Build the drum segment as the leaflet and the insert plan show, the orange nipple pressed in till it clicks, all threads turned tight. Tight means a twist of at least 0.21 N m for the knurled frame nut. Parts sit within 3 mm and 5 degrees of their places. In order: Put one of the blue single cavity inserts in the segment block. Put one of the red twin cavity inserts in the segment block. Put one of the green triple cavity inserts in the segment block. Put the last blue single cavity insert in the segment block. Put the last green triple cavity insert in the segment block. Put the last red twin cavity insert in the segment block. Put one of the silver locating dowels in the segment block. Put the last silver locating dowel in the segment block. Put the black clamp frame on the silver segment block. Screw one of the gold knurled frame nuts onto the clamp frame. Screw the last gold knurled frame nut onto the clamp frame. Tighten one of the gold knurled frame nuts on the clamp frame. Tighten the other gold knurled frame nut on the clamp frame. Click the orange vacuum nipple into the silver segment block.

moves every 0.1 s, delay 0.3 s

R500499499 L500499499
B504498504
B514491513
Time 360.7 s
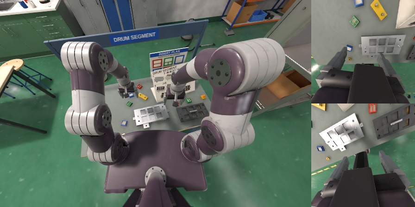C561 R528647333500600500600500501094e539537290 L455662356500600500600500501094e452550313

R501500500 B527483525
B539477535
B547473543
B551470546
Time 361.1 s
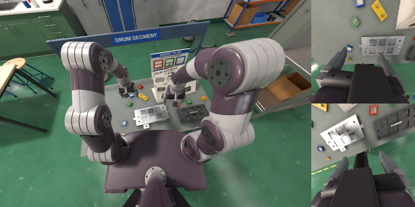C560 R528646334501600501600499501094e540537293 L455662357501600500600499501094e454550316

B549471544
B543475539
B532481530
B519489518
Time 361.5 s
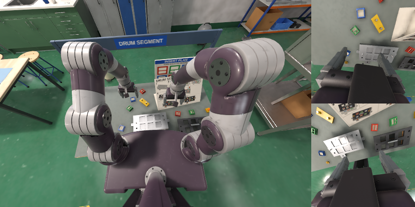C561 R527647333500600500600500501094e538537289 L454662355500600500600500501094e451550312

hold
hold
hold
hold
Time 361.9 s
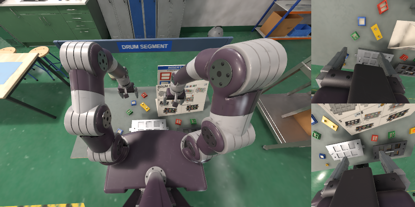C561 R527647332500600500600500501094e538536287 L454662354500600500600500501094e451549310

hold
hold
hold
hold
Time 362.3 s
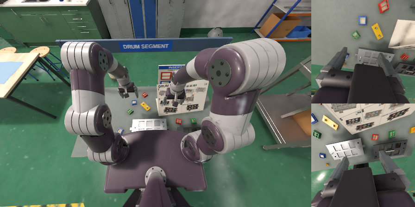C561 R528647334500600500600500501094e539537291 L455662356500600500600500501094e453550313

hold
L500499498
R501500500 L500500500500500500466
R506503501 L499507503500499500500
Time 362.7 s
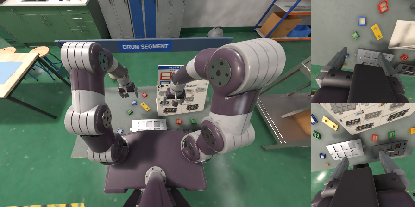C561 R528647333500600500600500501094e539537290 L455662356500600500600500501094e452550313

R512507502 L498516507500498500500
R524514503 L496531514500496500500
R535521506 L495545520500495500500
R543526508 L494554524501494500500
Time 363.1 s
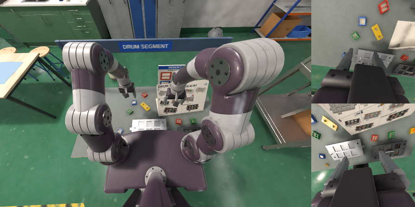C561 R530648334500600500600500501094e539537292 L454665357500600500600500503060e452552316

R547529509 L493557526501494500500
R547528507 L492557526501493500500
R544526506 L492556524501493501500
R532518504 L494547519502495501500
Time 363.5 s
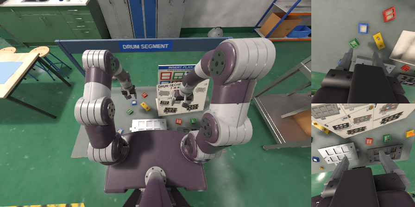C561 R548660337499600500600501501094e546542301 L451689368500600499599500512060e451570330

R521512502 L496539513502496500500
R511505501 L498527507
L499519502
L499509500
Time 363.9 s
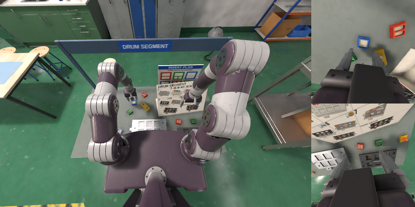C561 R560668339499600500600501501094e553547309 L449708375500600499598500519060e449590339

hold
R500499499500500500500
hold
hold
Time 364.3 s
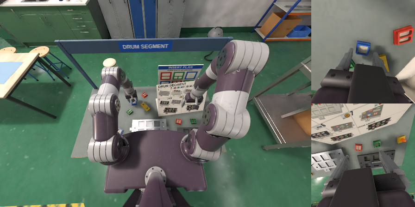C561 R561668339500600500600500501094e554548309 L449712376500600500598500519060e449595340

L500500499
hold
R499499498
hold
hold
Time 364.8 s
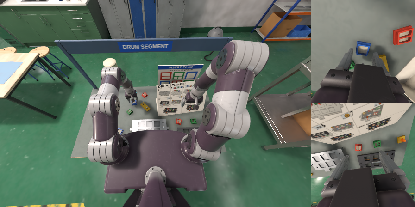C561 R561668339500600500600500501094e554548309 L449712376500600500598500519060e449595340

hold
L500503499
L500508499
R500499499 L499511499500501500500
L499512499
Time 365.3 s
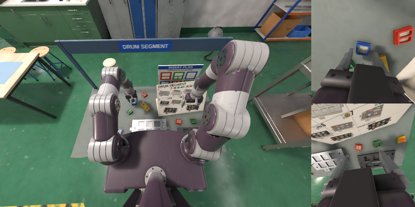C561 R560668339500600500600500501094e554548309 L449713376500600500598500519060e449595340

L500510499
L500508499500500500460
L500504498500500500460
L500501498501500500460
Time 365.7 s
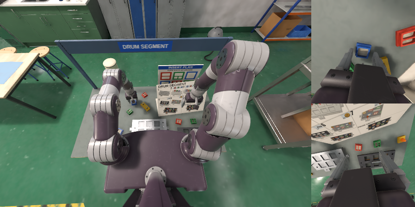C561 R561668339500600500600500501094e554548309 L449718376500600500598500518060e449600341

L500500499501500500490
L500499499500500500490
L500492499500500500490
L500483499
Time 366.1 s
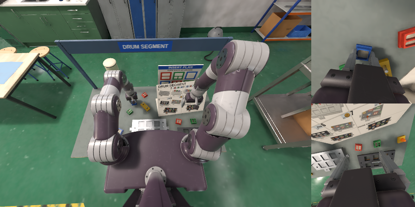C561 R561668339500600500600500501094e554548309 L449719376500600500598500518039e449601341

L502469497
L506462493
L516468484499501500500
L527480473499502500500
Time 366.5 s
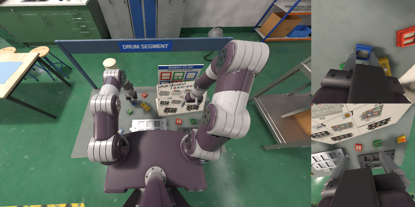C561 R561668339500600500600500501094e554548309 L449714375500600500598500518039e449594340

L536491464499503500500
L542496459500504500500
L545499456500504500500
L545499455499504499500
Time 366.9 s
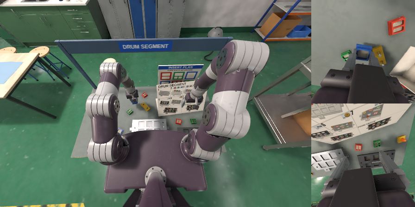C561 R561668339500600500600500501094e554548309 L457704368500600500599500517039e456583335

L545499455499504499500
L545500454499504499500
L545500455499504499500
L545499456500504499500
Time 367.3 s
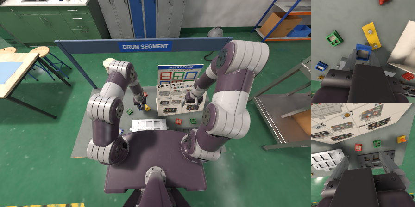C561 R560668339500600500600500501094e554548309 L474703350499600500599501511039e471578329

L543500457500504500500
L539501461500504500500
L529506470
L518511480
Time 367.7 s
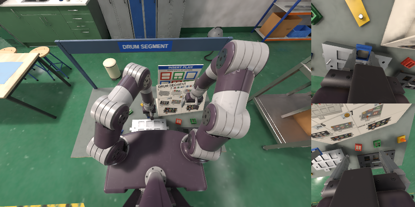C561 R560668339500600500600500501094e554548309 L492703332500600500600500505039e487577319

L507514490500501499500
Re500500501 L502513496e503513499
L499507499500500500500
hold
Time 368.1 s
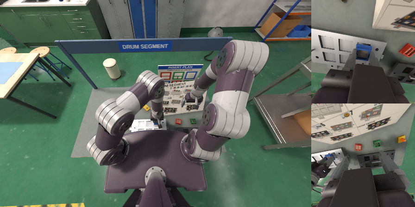C561 R560668339500600500600500501094e553548310 L503706321500600500600500502039e495581314

L499499498
hold
hold
R499499499
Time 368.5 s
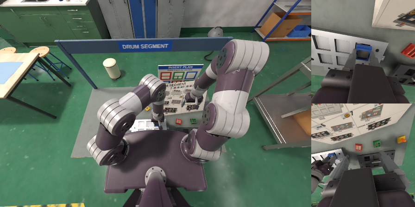C561 R560667339500600500600500501094e554548310 L503709321500600500600500502039e495583314

hold
L498500500
L498501500
L497502499
Re500500501 L497502499e496504498
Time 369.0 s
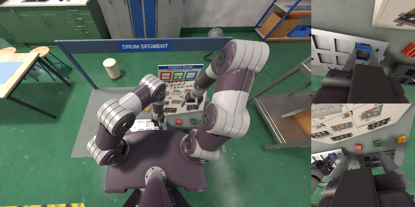C561 R560667339500600500600500501094e554548310 L503709321500600500600500502039e495583314

L497502499e497504499
Re500500502 L498503499e497504498
L499504499e499505499
Re500501501 L499504499e498505498
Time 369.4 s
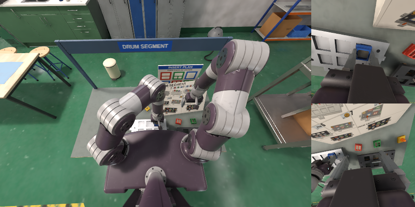C561 R560667339500600500600500501094e554547310 L502711321500600500600500502039e494584314

L499504499e499505499
Re500500501 L499503500e498505498
L499503499e498505499
Re500500501 L499503499e498505498
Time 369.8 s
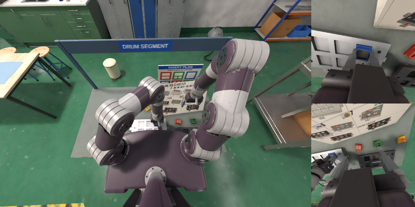C561 R560667339500600500600500501094e554547310 L502712321500600500600500502039e494586313

L499503499e499504499
L499499499e500500500
Le500500500
hold
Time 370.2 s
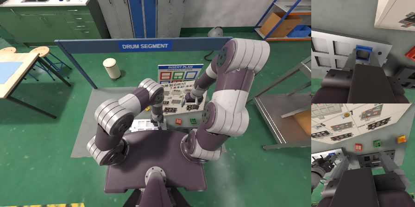C561 R560667339500600500600500501094e554547311 L502714321500600500600500502039e493587313

hold
hold
hold
L499499500500500500511
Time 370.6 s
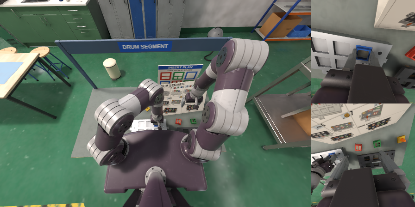C561 R560668339500600500600500501094e554547311 L502714321500600500600500502039e493588312

hold
hold
hold
L500498499
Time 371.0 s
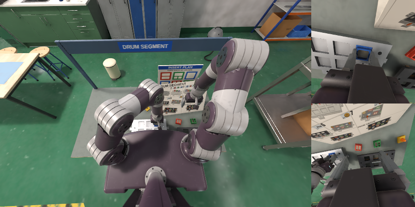C561 R560668339500600500600500501094e554547311 L502714321500600500600500502050e493588313

L500490498
L499478498
L499460499
L498447501500501500510
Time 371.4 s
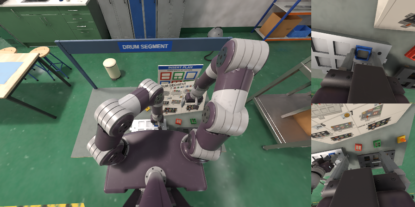C561 R560668339500600500600500501094e554547311 L502712321500600500600500502050e493586312

L495446507500503500500
L491454516500506500500
L485470533499511500500
L480485548499515501500
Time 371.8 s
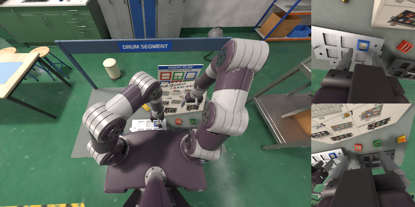C561 R560668339500600500600500501094e554547311 L501691323500600501600500499060e487569307

L476495558500518501500
L475499561501520501500
L474500561501521500500
L474499561501521500500
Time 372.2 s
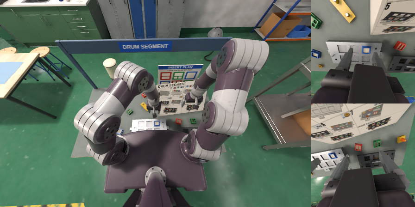C561 R560668339500600500600500501094e554547311 L495685340501600499598499480060e478566313

L473499561501520501500
L474500561501520501500
L474500562501521501500
L475501560501520500500
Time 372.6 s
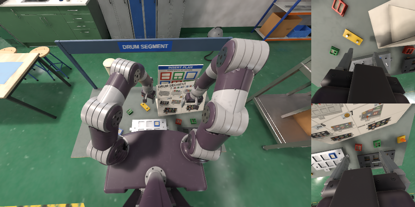C561 R560668339500600500600500501094e554547310 L485685365501600499588499453060e471573325

L477506554502518500500
L481514544502515500500
L488529527502509500500
L493542513501504500500
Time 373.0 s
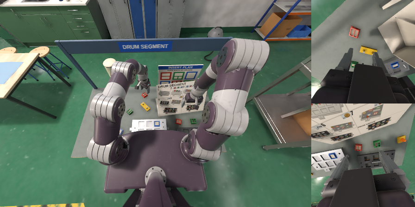C561 R560668339500600500600500501094e554547310 L476686390501600499571499430060e464587336

L497549504
L499547500
L500536499502500500500
L500523499
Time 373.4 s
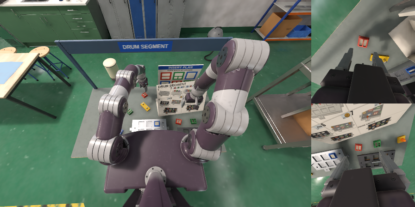C561 R561668339500600500600500501094e554547310 L473702398500600498565499424060e463606341

hold
L499502499
hold
hold
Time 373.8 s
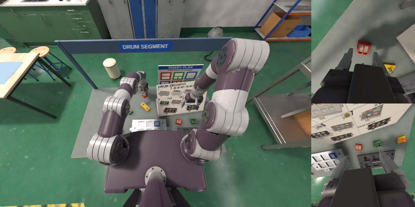C561 R560668339500600500600500501094e554547310 L473712398500600500565500424060e463615342

hold
hold
hold
L499498498
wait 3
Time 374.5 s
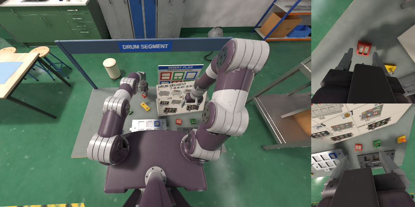C561 R560668339500600500600500501094e554547310 L473712398500600500565500424060e463615342

L501504499500501500500
L502509499500502500500
L501513498
L500513498500501500500
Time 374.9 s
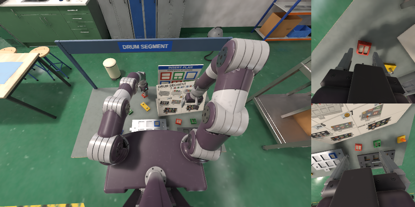C561 R560668339500600500600500501094e554547310 L473712397500600500565500424060e463615342

L500512498
L500509499501500500460
L500504499501500500460
L500501499500500500460
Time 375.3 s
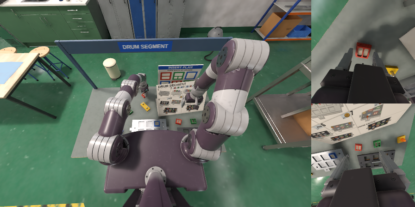C561 R560668339500600500600500501094e554547310 L474718397500600499564499423060e463621341

L500500499500500500490
L500498499500500500490
L499491499500500500490
L499480498
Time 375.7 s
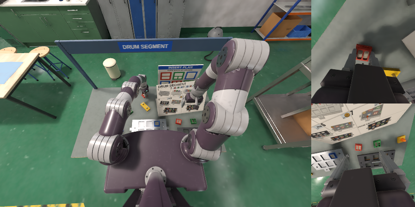C561 R560668339500600500600500501094e554547310 L474720398500600500564500423039e463623341

L497467495500502500500
L494459489500504500500
L485466475500509500500
L477480460499515500500
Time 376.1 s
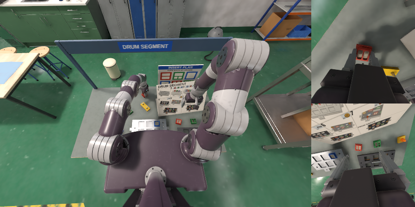C561 R560668339500600500600500501094e554547310 L474715397500600500563500423039e463614341

L471490449499519500500
L467493444499521500500
L465494441499522500500
L465495441499522501500
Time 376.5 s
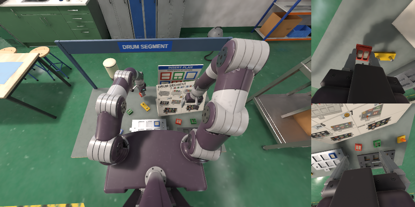C561 R560668339500600500600500501094e554547310 L467704386501600501550501414039e458593337

L467496443499522501500
L469496446499521501500
L476496458499516500500
L485497472499510500500
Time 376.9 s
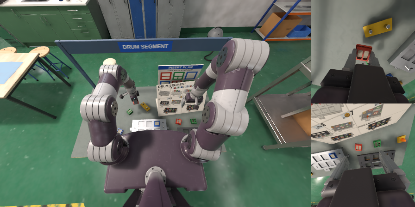C561 R561668339500600500600500501094e554547310 L451701360501600501518501402039e450581329

L492499486499505501500
hold
hold
hold
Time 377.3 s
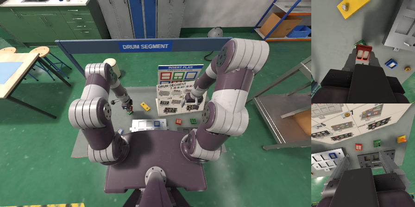C561 R561668339500600500600500501094e554547311 L444701348501600500501500400039e445577326

hold
B494494500
B483484501
B472473502
